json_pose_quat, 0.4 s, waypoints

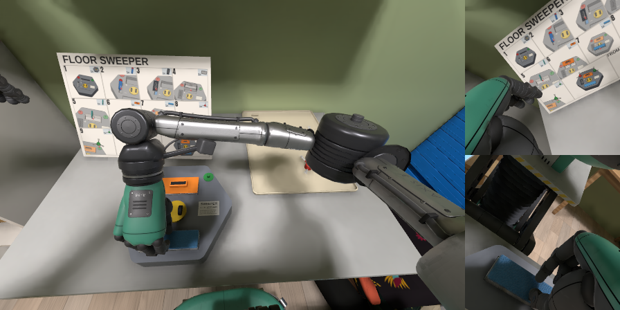R 290 98 80, 0 2 -100, -100 6 0, 1, tips 15 34 123, 16 58 124, 6 43 73, -10 40 65, -21 39 59. L 420 315 284, 0 0 -100, -100 -1 0, 96, tips 15 12 123, 21 -106 124, 4 -106 125, -13 -107 122, -28 -104 102. Base. Head -7 37. Camera 170 -10 449, 65 -10 -75, -12 -99 2
{"right": {"position": [0.290, 0.098, 0.080], "rotation": [0.007, -0.684, 0.730, 0.004], "gripper": 0.001, "thumb": [0.015, 0.034, 0.123], "index": [0.016, 0.058, 0.124], "middle": [0.006, 0.043, 0.073], "ring": [-0.010, 0.040, 0.065], "little": [-0.021, 0.039, 0.059]}, "left": {"position": [0.420, 0.315, 0.284], "rotation": [0.000, 0.710, -0.704, 0.000], "gripper": 0.096, "thumb": [0.015, 0.012, 0.123], "index": [0.021, -0.106, 0.124], "middle": [0.004, -0.106, 0.125], "ring": [-0.013, -0.107, 0.122], "little": [-0.028, -0.104, 0.102]}, "base": [0.000, 0.000, 0.000], "head": [-0.120, 0.652]}

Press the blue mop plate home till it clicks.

{"right": {"position": [0.291, 0.098, 0.072], "rotation": [-0.001, -0.684, 0.729, -0.003], "gripper": 0.000, "thumb": [0.016, 0.038, 0.123], "index": [0.016, 0.056, 0.124], "middle": [0.006, 0.044, 0.074], "little": [-0.021, 0.039, 0.060]}, "left": {"position": [0.420, 0.315, 0.285]}}
